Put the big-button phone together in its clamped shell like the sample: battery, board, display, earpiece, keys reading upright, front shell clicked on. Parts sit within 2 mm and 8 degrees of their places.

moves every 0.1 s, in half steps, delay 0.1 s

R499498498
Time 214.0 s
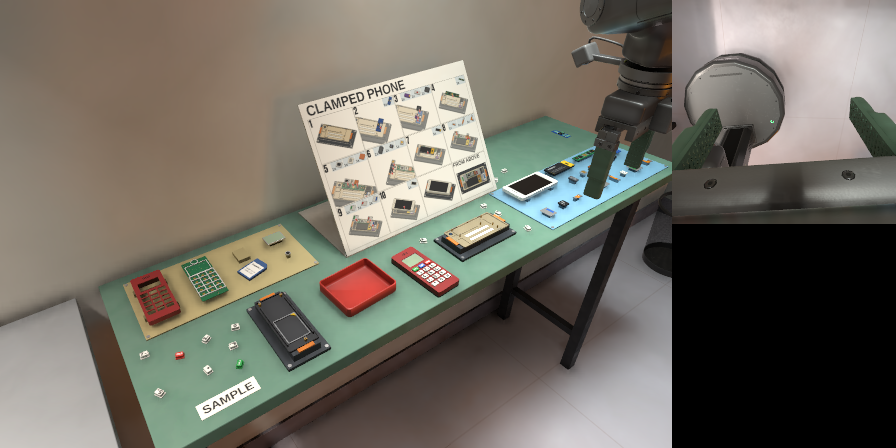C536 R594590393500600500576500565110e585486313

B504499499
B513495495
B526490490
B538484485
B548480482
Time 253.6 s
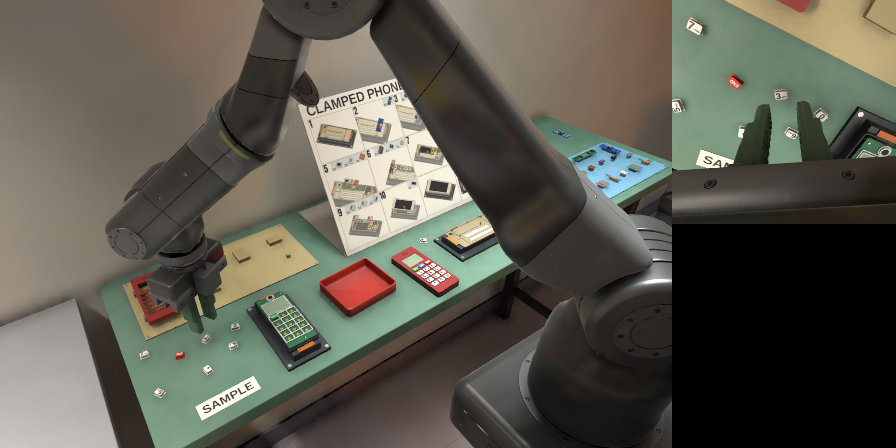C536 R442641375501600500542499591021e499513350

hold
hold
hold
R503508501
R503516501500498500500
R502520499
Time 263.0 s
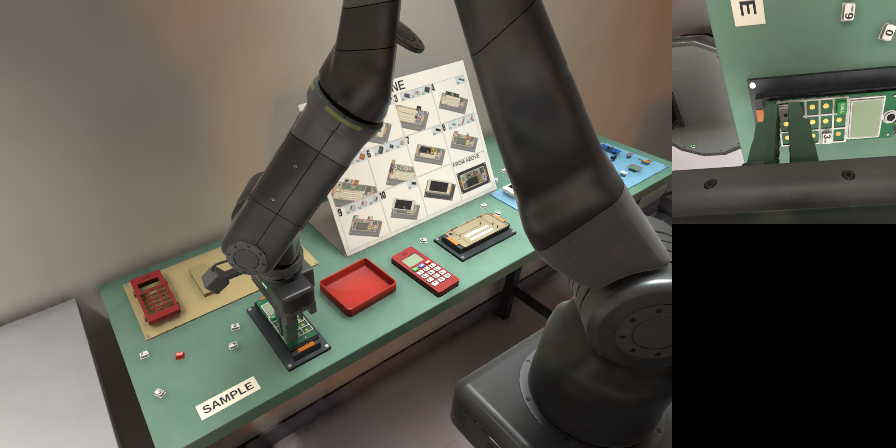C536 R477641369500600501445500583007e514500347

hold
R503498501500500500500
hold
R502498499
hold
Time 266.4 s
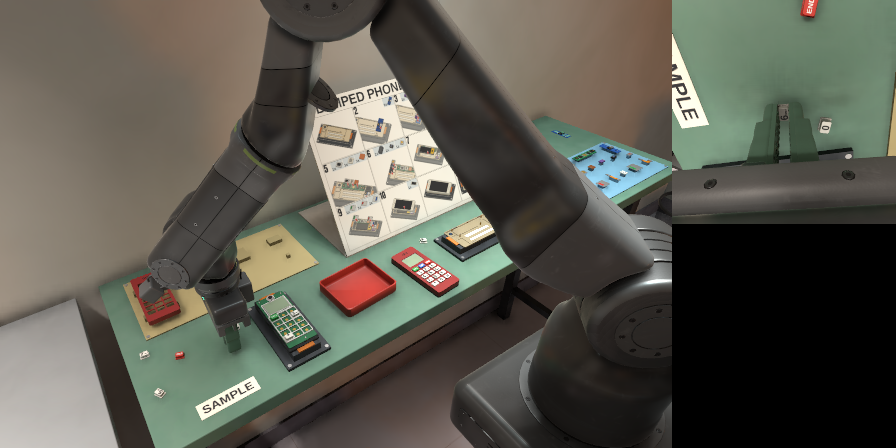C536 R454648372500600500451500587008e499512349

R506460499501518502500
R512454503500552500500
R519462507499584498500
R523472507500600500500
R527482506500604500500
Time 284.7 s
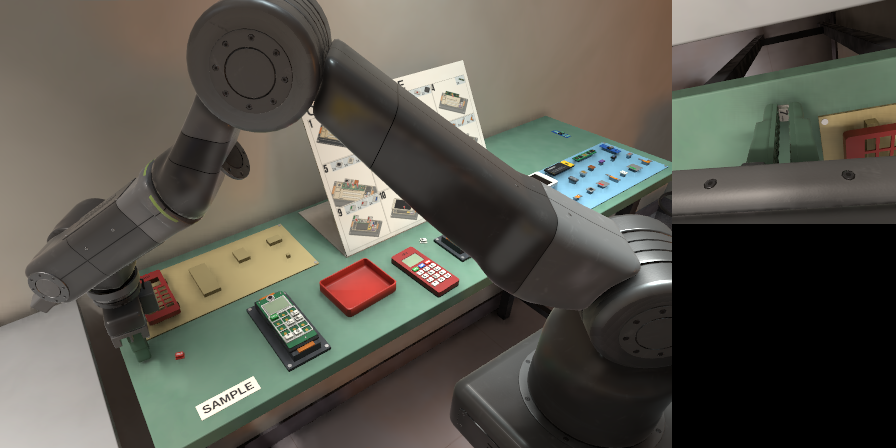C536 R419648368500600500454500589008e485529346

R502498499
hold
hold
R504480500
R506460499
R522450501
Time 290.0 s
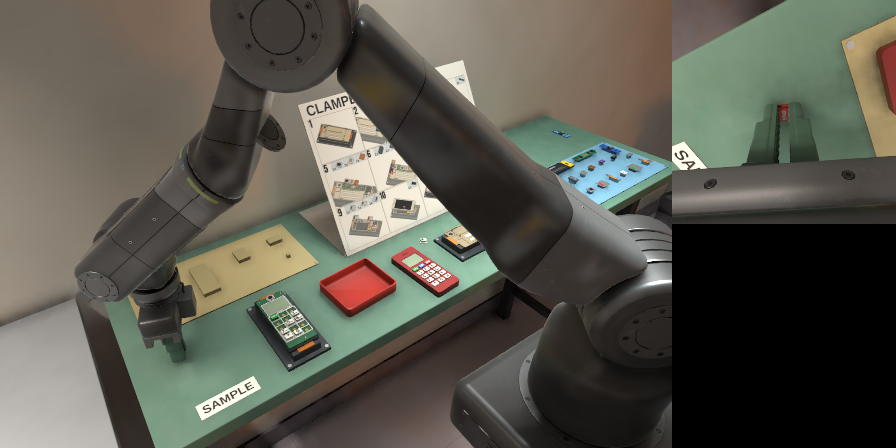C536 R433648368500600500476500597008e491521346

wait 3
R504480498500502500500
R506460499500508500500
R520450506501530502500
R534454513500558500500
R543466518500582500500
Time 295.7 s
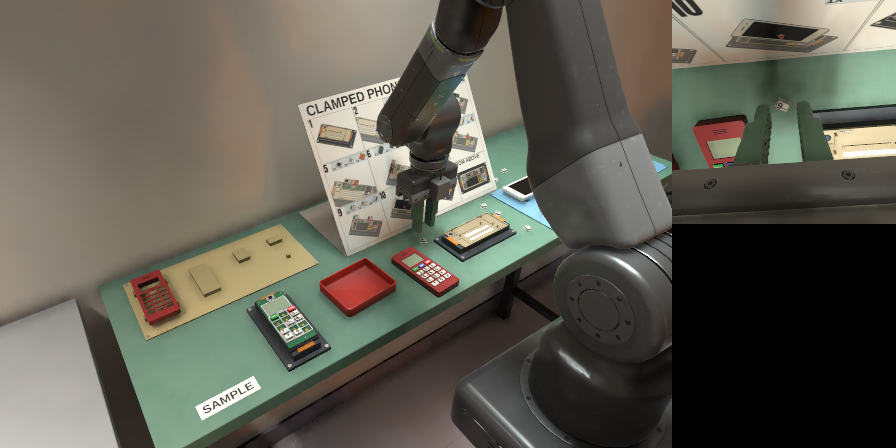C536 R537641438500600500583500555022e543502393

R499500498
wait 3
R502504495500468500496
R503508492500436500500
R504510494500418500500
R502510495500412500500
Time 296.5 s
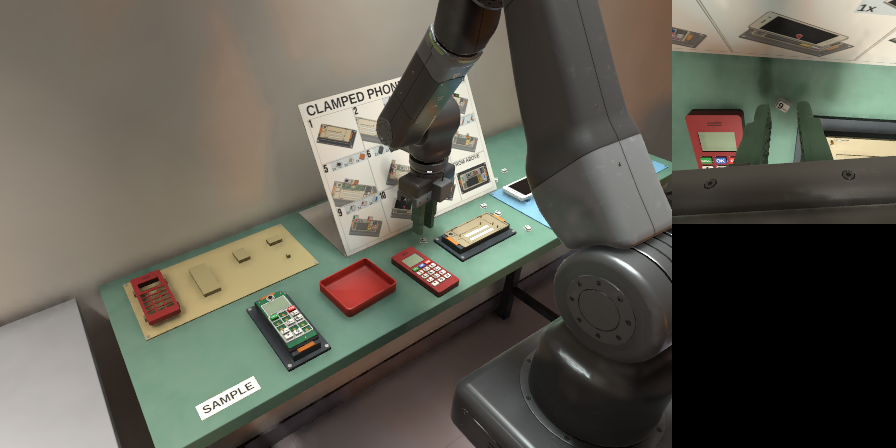C536 R537643438500600500568500573018e543502394

R502510495500410500500
R502512495500412500500
R503516497500432500500
R503518497500458500500
R501514497500480500500
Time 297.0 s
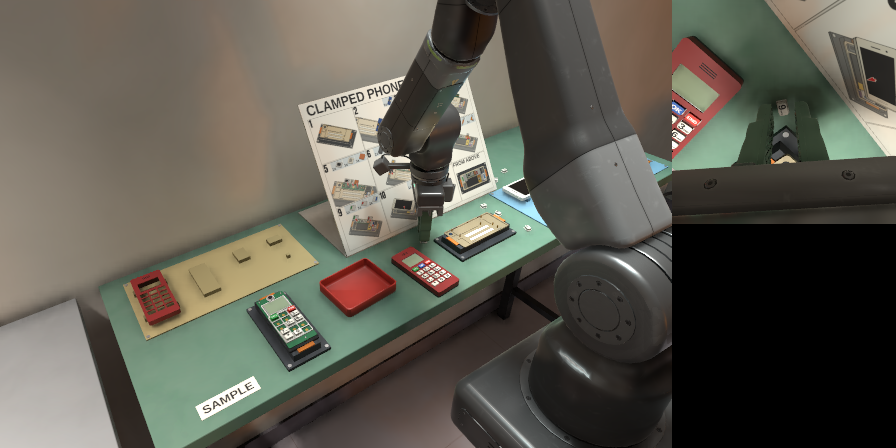C536 R538646437500600500499500600018e542504396

R501508497500494500490
hold
hold
hold
hold
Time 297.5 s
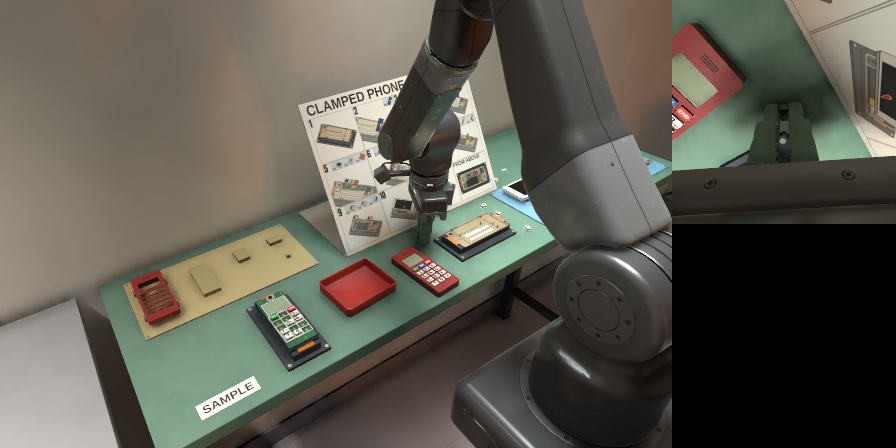C536 R538648437500600500490500600008e541506398

hold
R499480498
R498462496
R488452483501498502500
R473454468500496500500
R452466447500490500500
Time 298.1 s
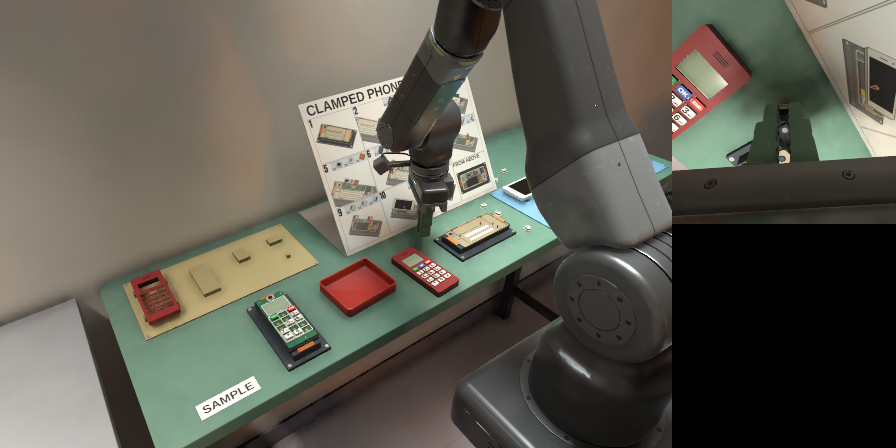C536 R537642435500600500490500599008e543501393

R437480428500484500500
R423490412500478500500
R417496404500474500500
R414500401500472500500
R414500401498472501500
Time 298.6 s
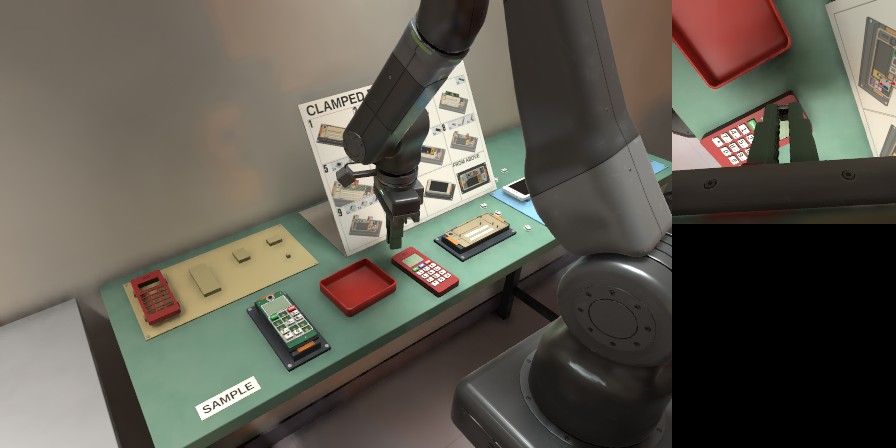C536 R519637416501600500474500597008e535496377

R414498401499472503500
R414498401499474503500
R414500401498476501500
R415502404498478501500
R426504417498484501500
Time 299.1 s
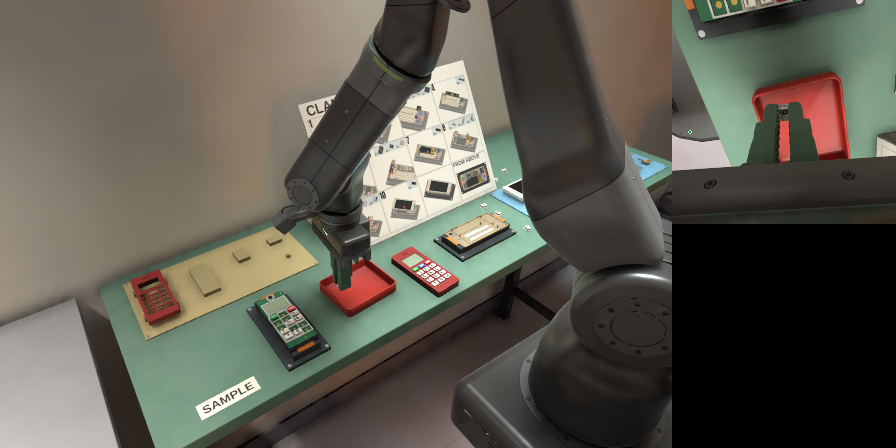C536 R495637391500600500451500587008e524496360

R442508434498492501500
R467514460
R486518484
R499512498
hold
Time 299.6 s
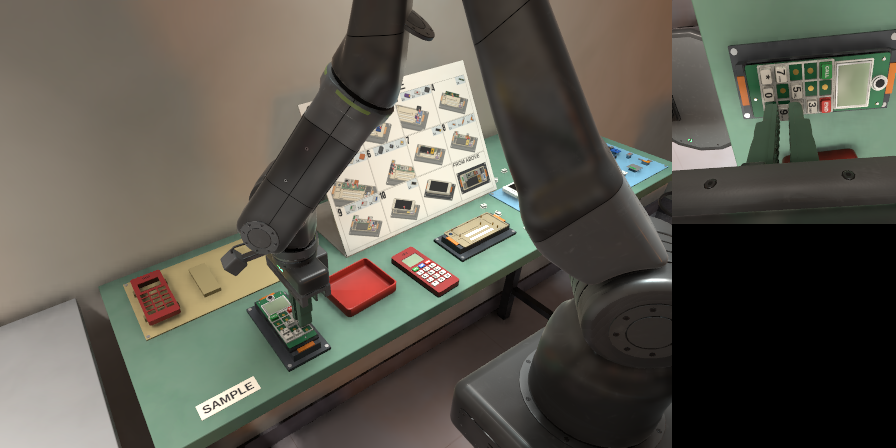C536 R482640376500600500445500583008e516499351

R502500499
hold
R500498500500498500506
hold
R503498501501500502500
hold
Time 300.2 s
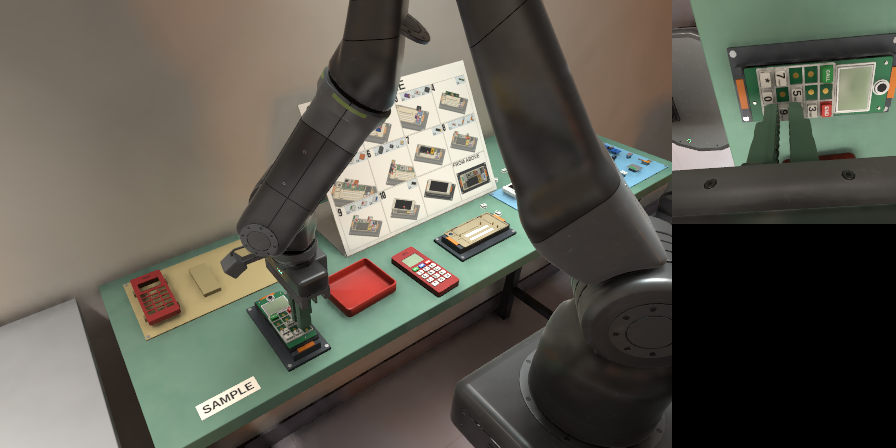C536 R481641376500600500444500583008e515500352

hold
R502500499
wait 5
R503498501
hold
hold
R503500501
hold
R504496500500500500504
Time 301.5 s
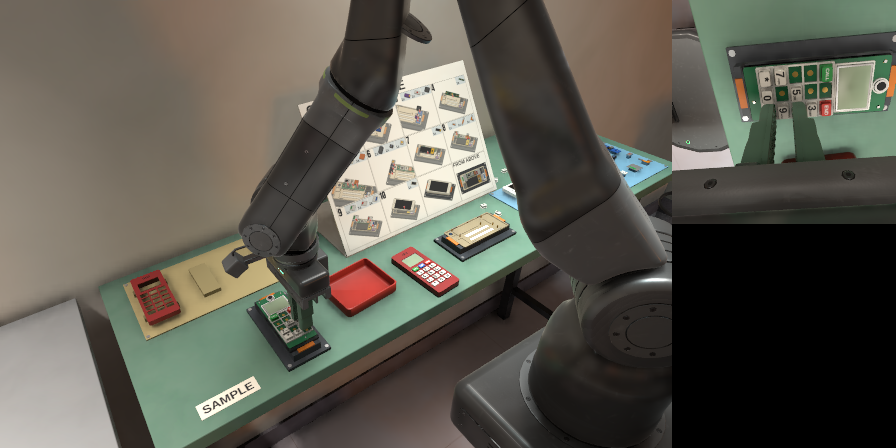C536 R481641376500600500444500583014e516499352

R510486507
R520478515500502500500
R546480539500510500500
R572488562500520500500
R593496579500538500500
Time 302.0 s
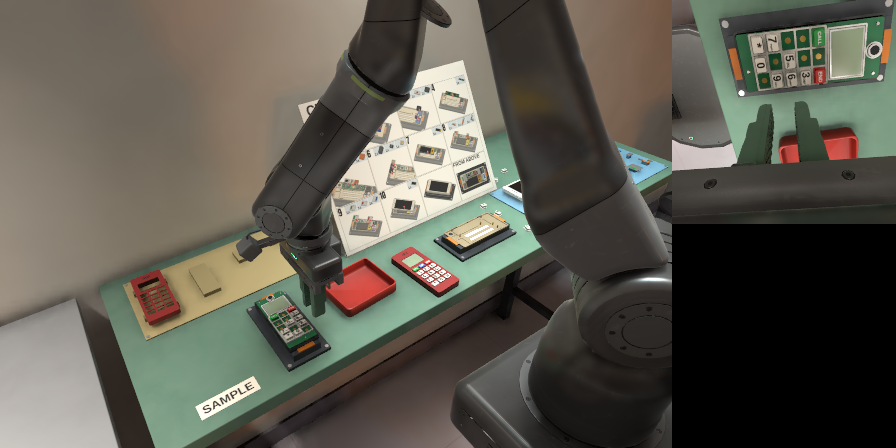C536 R488637382500600500449500586018e520497354

R600500586500558500500
R605500591500574500500
R605498591502584499500
R605498591502590499500
R606500590501590497500
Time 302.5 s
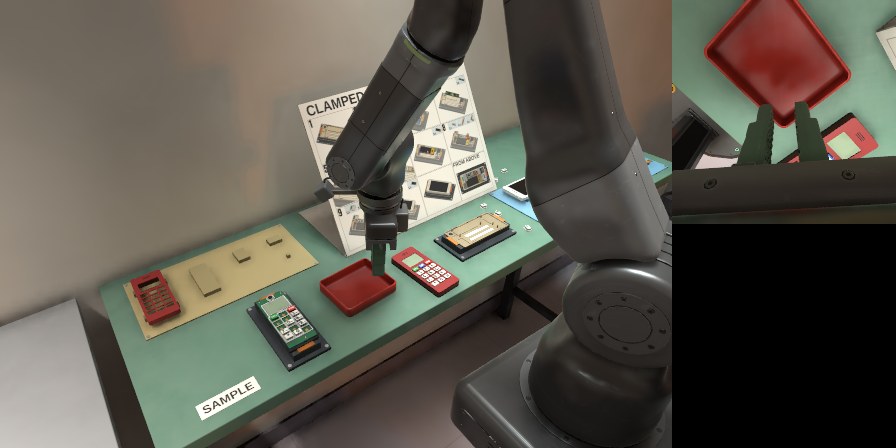C536 R515637405499600500508500600018e532494369

R606500590499590498500
R605500591502590499500
R603498592502590499500
R604498589501590497500
R605500591501590497500
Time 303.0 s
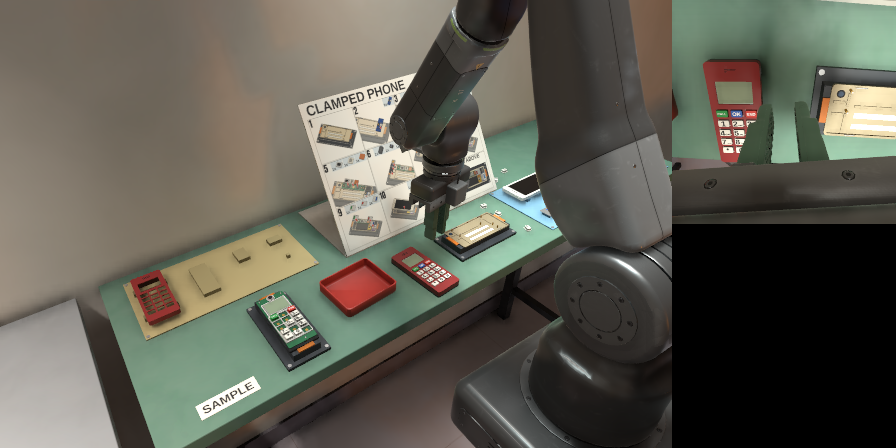C536 R544637428499600500579501561018e547496385

R605500591502590499500
R605500591502584499500
R602500590500572500500
R594502583499554498500
R582506571501534497500
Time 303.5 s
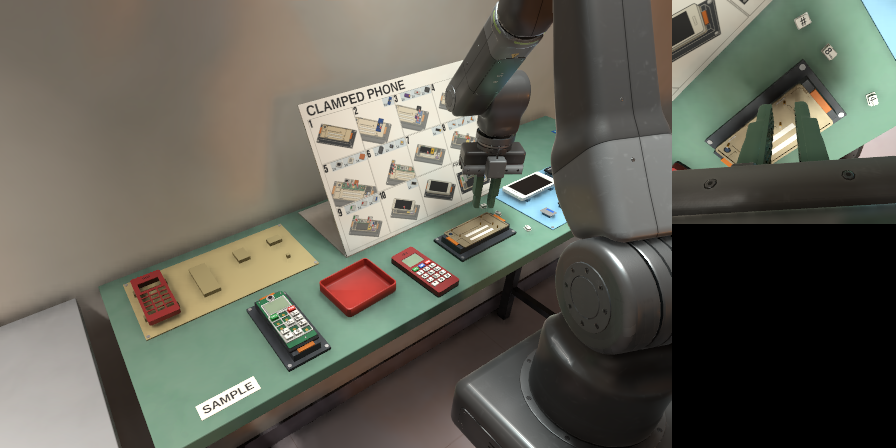C536 R572637452499600500600501492018e563501399

R554516546502518499500
R526524523
R508518507
hold
hold
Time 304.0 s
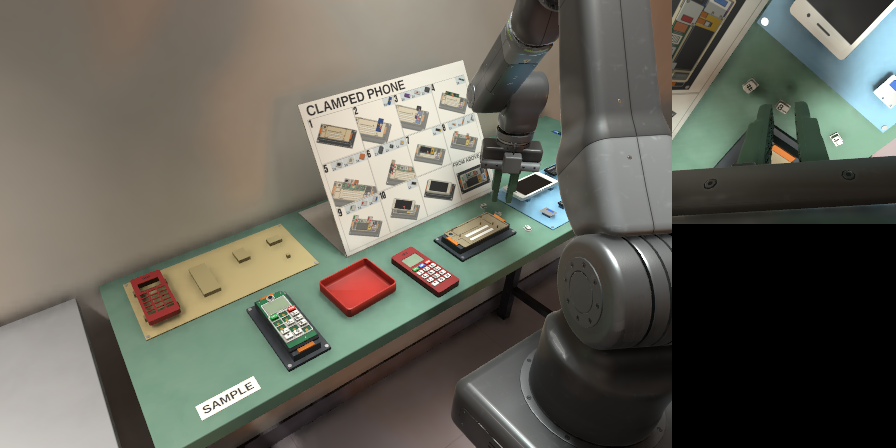C536 R582642461499600500598501480018e570507408

hold
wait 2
R498498496
R498498495
hold
hold
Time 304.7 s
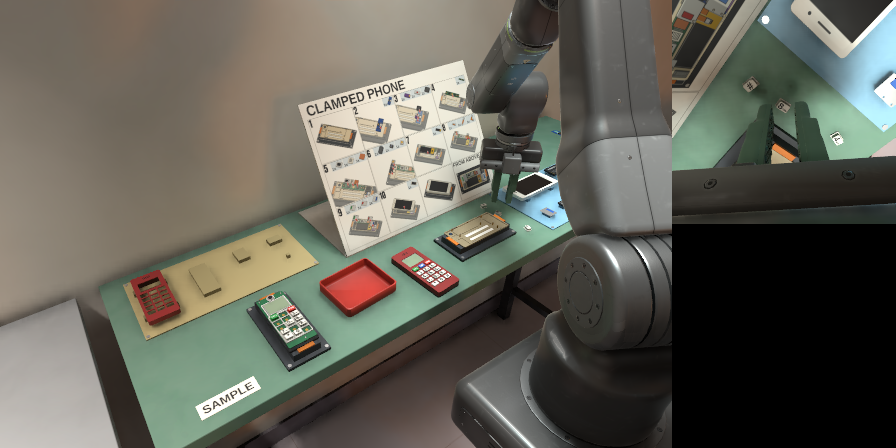C536 R582642460500600500598500481018e569507408

hold
R498506495500464500500
R497512493500428500500
R497514493502406499500
R497514493502402499500
R498518495500420500500
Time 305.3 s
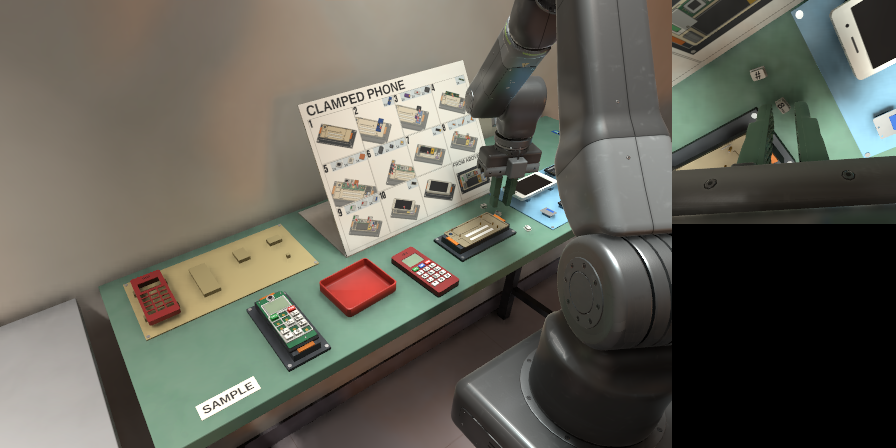C536 R581644459500600500597500524018e569508409

R499522494500446500500
R500516496500472500500
R499508498500490500490
R499502498
hold
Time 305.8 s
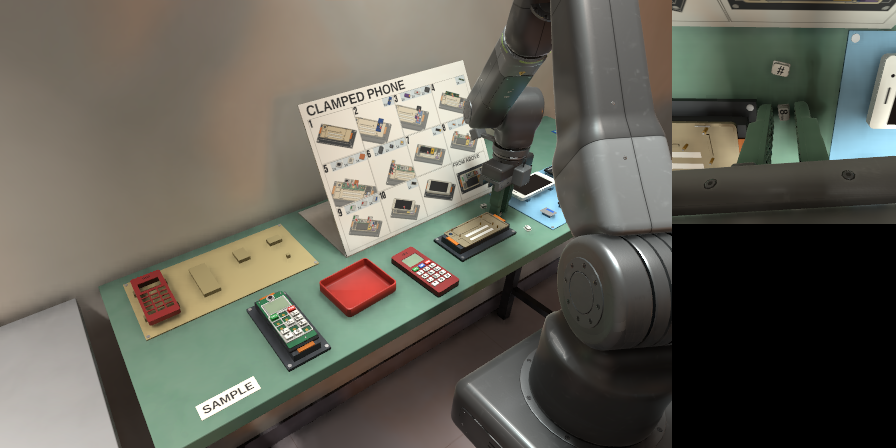C536 R581648459500600500577501564018e569511412

hold
hold
hold
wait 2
R499480498
R498462495
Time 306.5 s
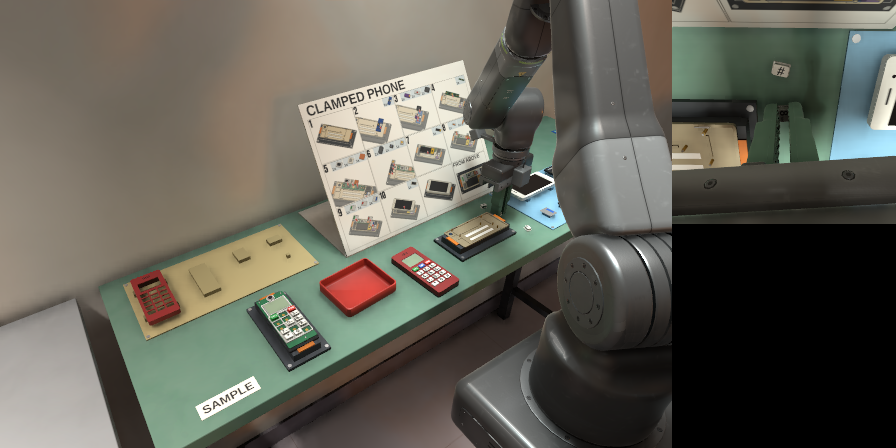C536 R581648459500600500577501563008e569511412

R487452486502498499500
R471454474500494500500
R450464457500488500500
R434476440500482500500
R416488426500472500500
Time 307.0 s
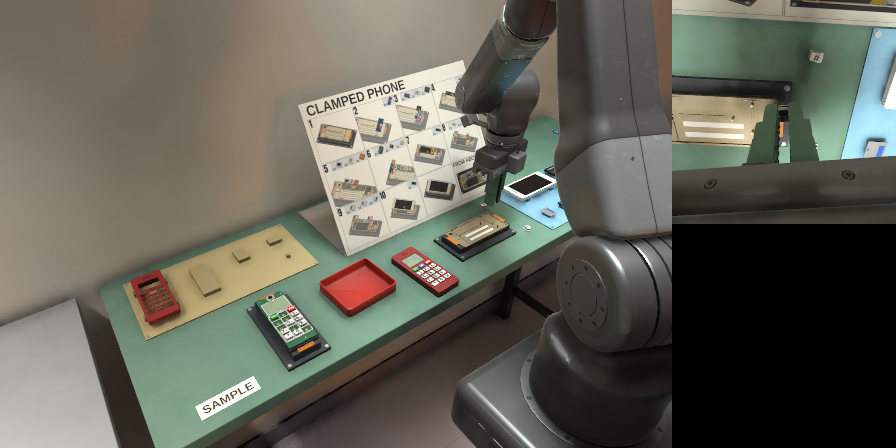C536 R573638452500600500573500568008e566503403

R407496419500462500500
R402500415500454500500
R404500414500450500500
R404498414500450500500
R405498416498450501500
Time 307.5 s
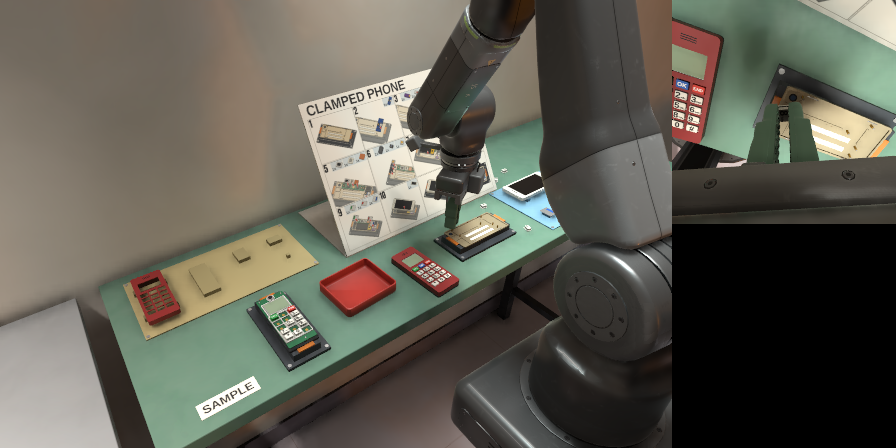C536 R547637431501600501542499591008e552497389

R403498416499450503500
R403500416499450503500
R403500416500450500500
R403500416500448500500
R403500416498448501500
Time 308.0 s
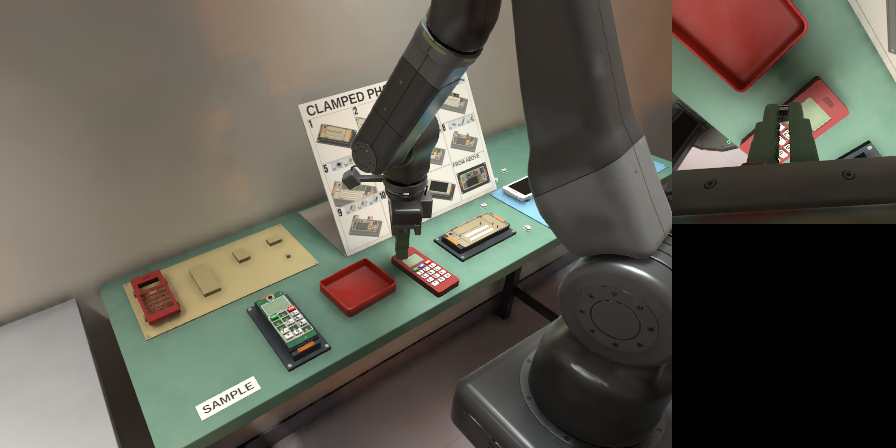C536 R521637410501600501497499600008e537494375

R405498416498450501500
R403498416499452503500
R403500416499454503500
R401500417498462501500
R405500420498472501500
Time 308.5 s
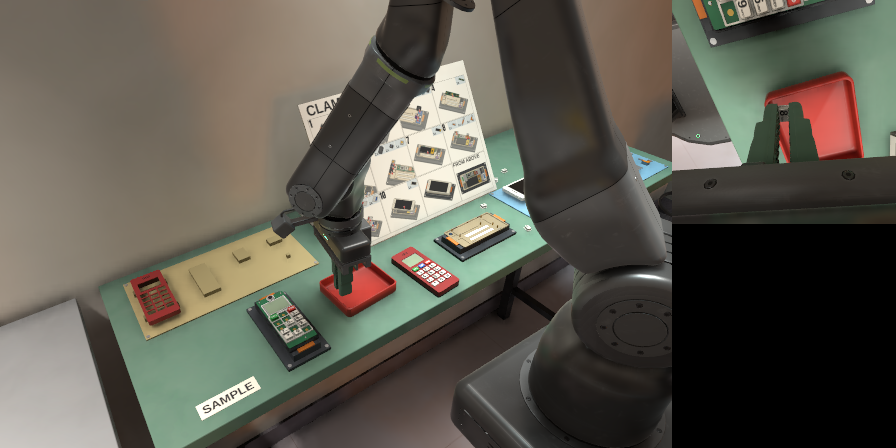C536 R495637388500600501454500589008e525495359

R419504431498482501500
R439508446
R464516468499498503500
R483518488
R497512499
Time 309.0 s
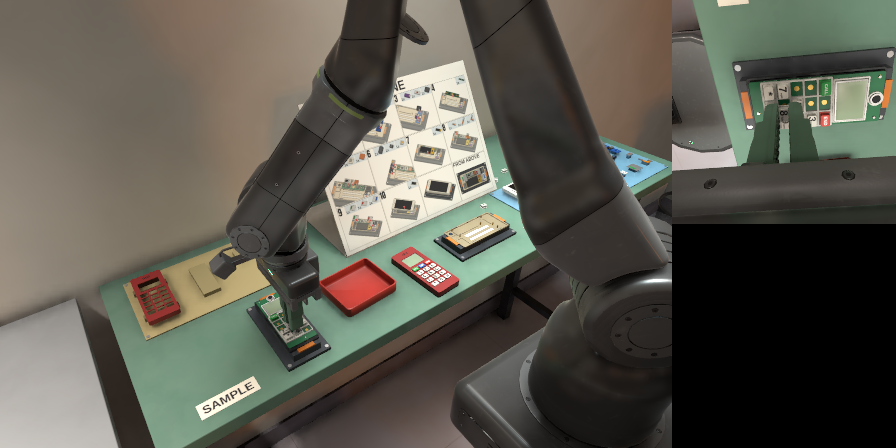C536 R478640374500600500445500583008e516499350

R500504500500500500500
hold
R502498499
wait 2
R505498502
hold
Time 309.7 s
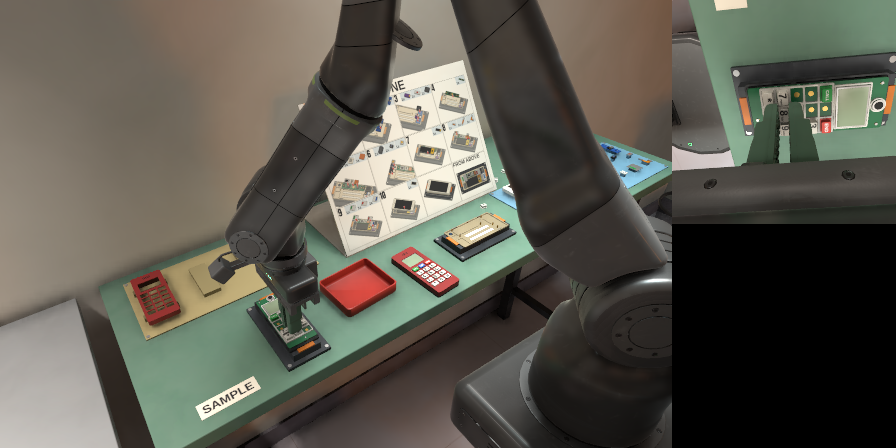C536 R478641374500600500445500583008e514500350

hold
R503500501
hold
hold
R503498501500500500506
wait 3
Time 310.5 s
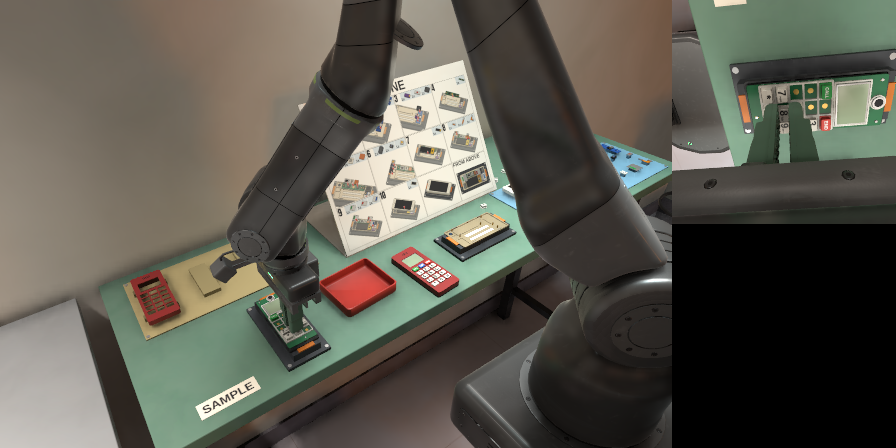C536 R478641374500600500445500583008e514500350

hold
hold
hold
hold
R508486503500500500504
R520476511
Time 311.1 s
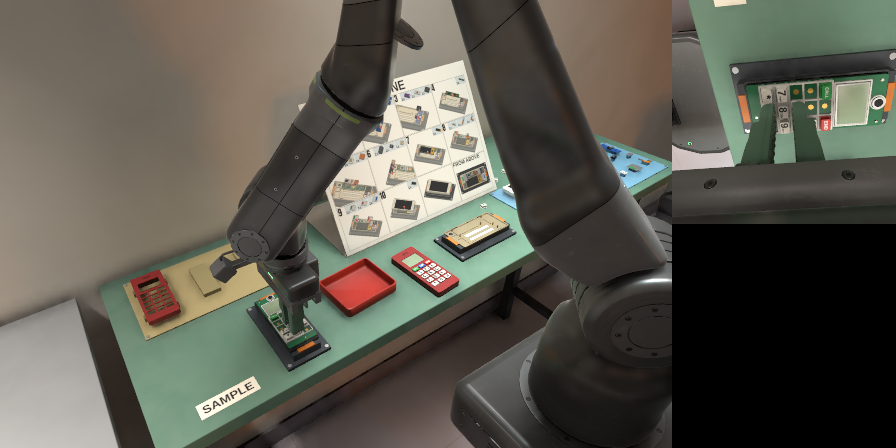C536 R478640374500600500445500583014e514500350

R546480530500504500500
R571490547500512500500
R592496559501524502500
R607498566500536500500
R610498569500548500500
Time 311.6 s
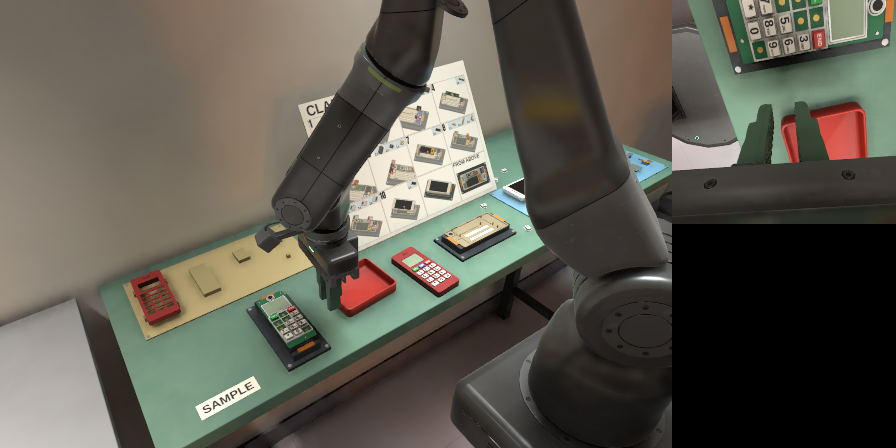C536 R495637385500600500456500590018e523495355

R611500571500558500500
R611500571500564500500
R611500571502564499500
R611498571501564497500
R609498572501564497500
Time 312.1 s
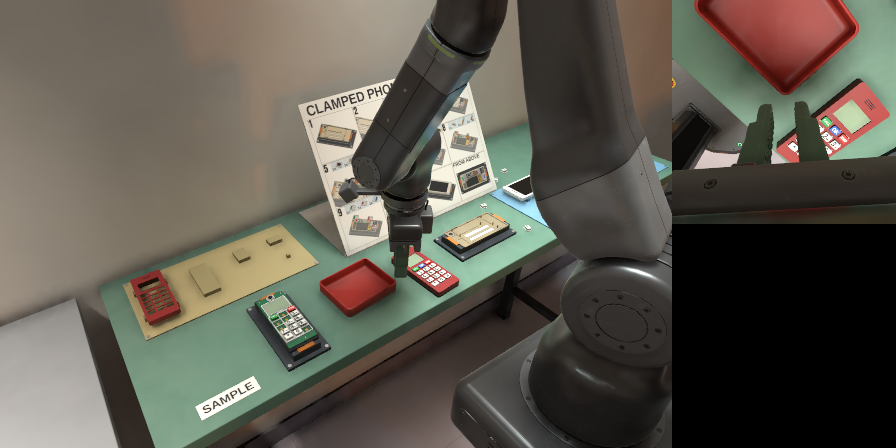C536 R525637403499600500509500600018e536493369

R609500572502564499500
R609500572502564499500
R609500572502564499500
R611498571499564498500
R611498571499564498500
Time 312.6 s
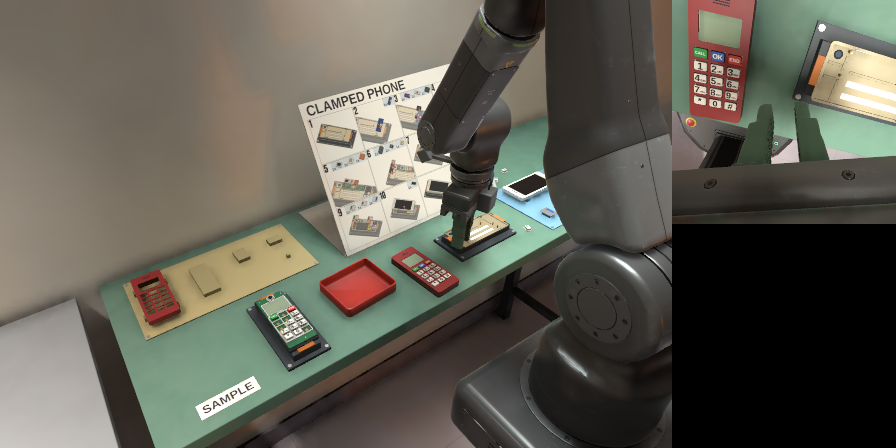C536 R554637421499600500563501578018e552493383

R610500573501562497500
R610500573502556499500
R608500570502546499500
R596506562501532497500
R578516551501520497500
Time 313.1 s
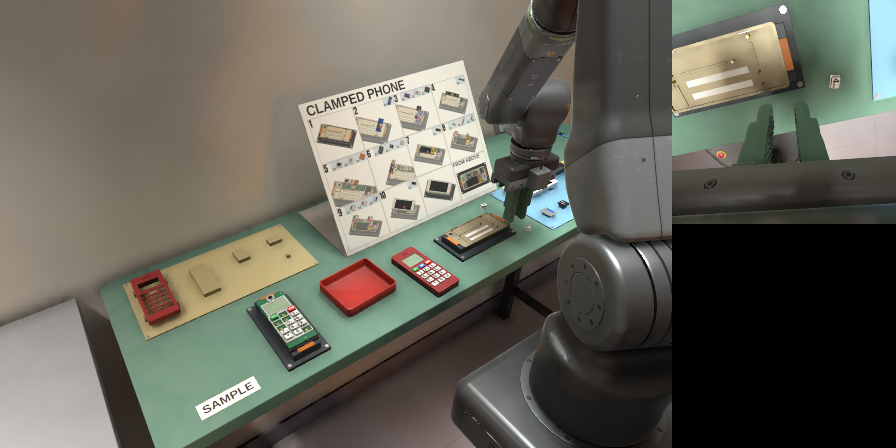C536 R584637439499600500592501539018e569497395

R548526533499510498500
R522532514
R505522502502502499500
hold
hold
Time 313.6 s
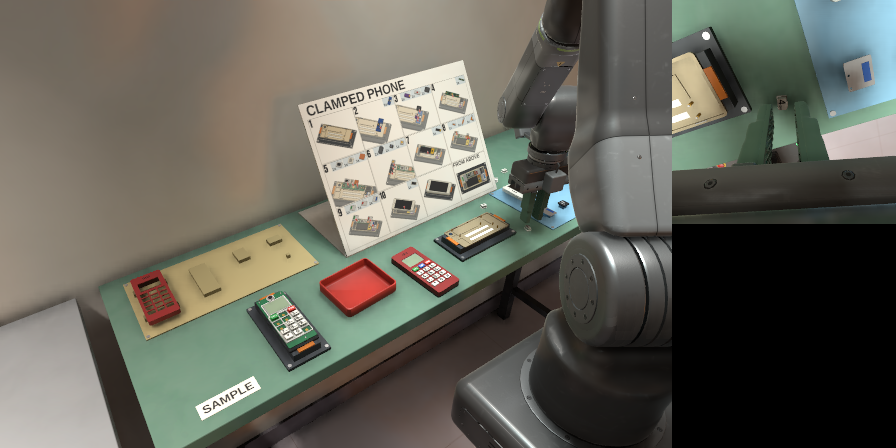C536 R593643445500600500595500532018e576503404

hold
hold
hold
R497498497
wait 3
R499508498
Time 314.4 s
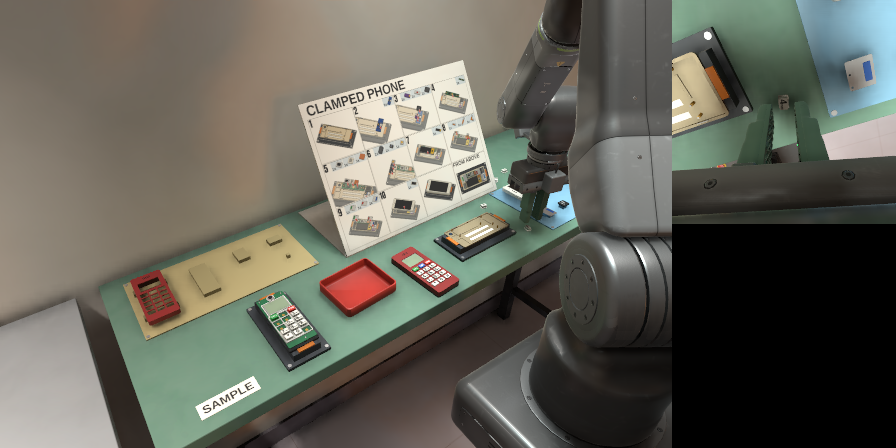C536 R592643445500600500595500532018e576503404

R499518498
R499522498
R498518496
R498512496
R499506498
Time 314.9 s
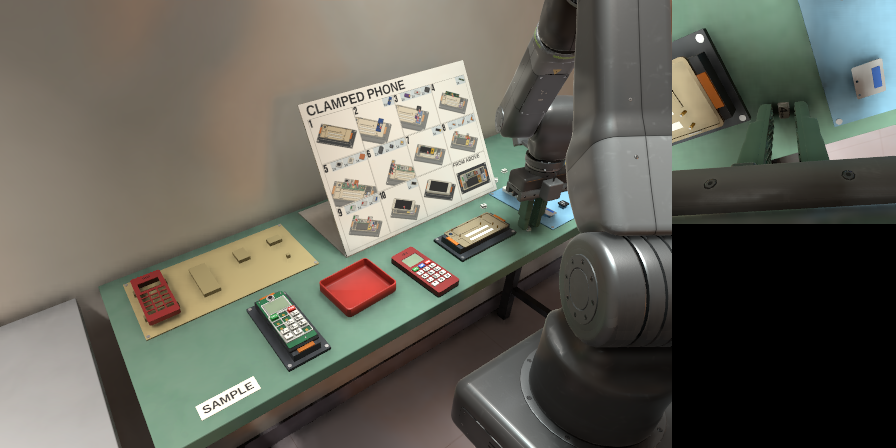C536 R592648445500600500595500532018e576506407

R499502498
hold
R499498498500500500490
hold
hold
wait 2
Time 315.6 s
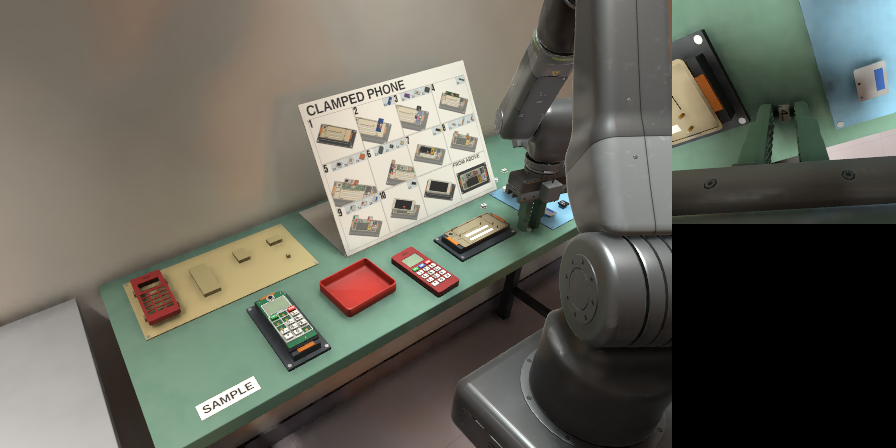C536 R592648445500600500595500532010e576507408

hold
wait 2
R498480496
R496462495
R483452488500498500500
R465454476500494500500
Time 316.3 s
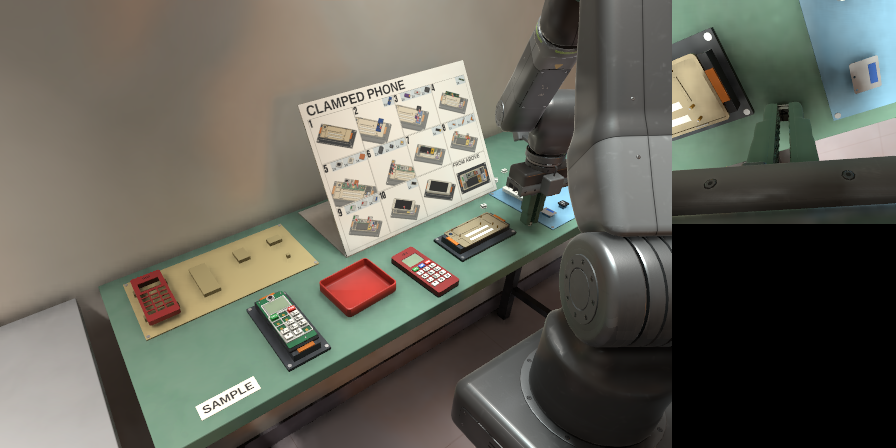C536 R592643445500600500595500532008e575504405

R439464462500486500500
R417478447500476500500
R401490437500462500500
R393496432500452500500
R389500429500444500500
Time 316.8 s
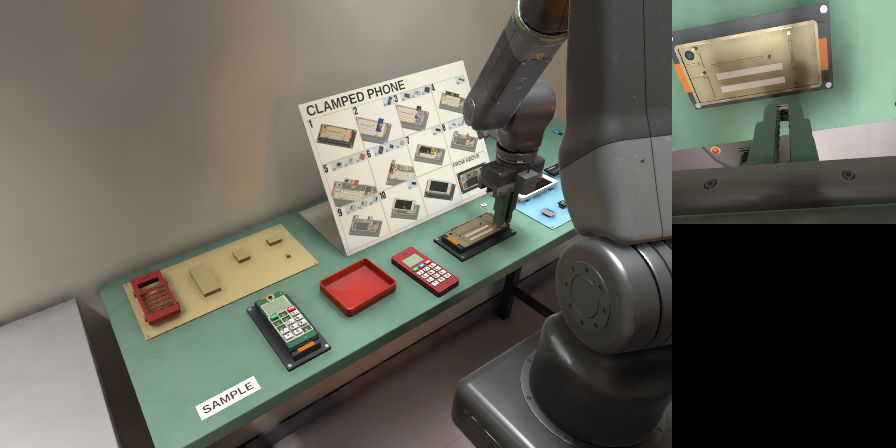C536 R571637433500600500585500553008e565496392

R389500429500438500500
R389500429501436502500
R389500429499438503500
R387500430498438501500
R387498430498438501500
